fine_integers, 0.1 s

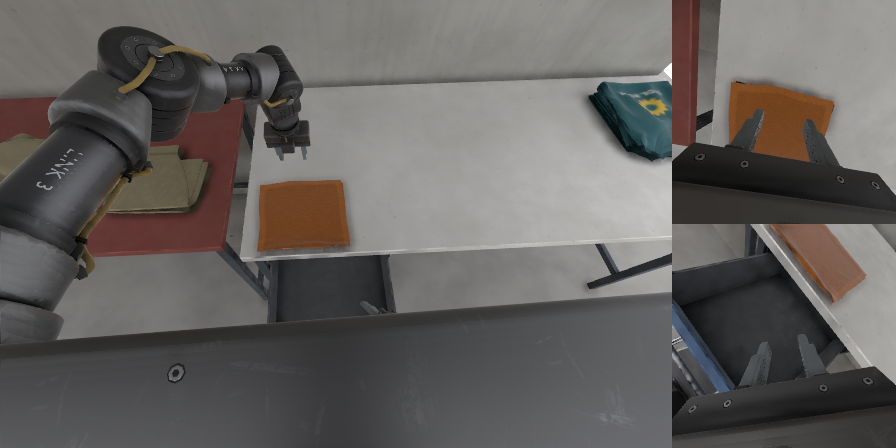R 237 -80 862, 65 37 -67, 75 -44 49, 39. L 669 76 977, 17 -1 -99, -2 -100 0, 55. Base. Camera 115 -6 1583, 47 -3 -88, -7 -100 0
23653,-8016,86160,22783,16195,12462,3867,66862,7628,97659,31266,-344,2680,5504,0,0,0

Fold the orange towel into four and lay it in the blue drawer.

26531,-7576,86294,24192,14692,11769,3917,66815,7633,96262,31255,-340,2798,5504,14,0,-1
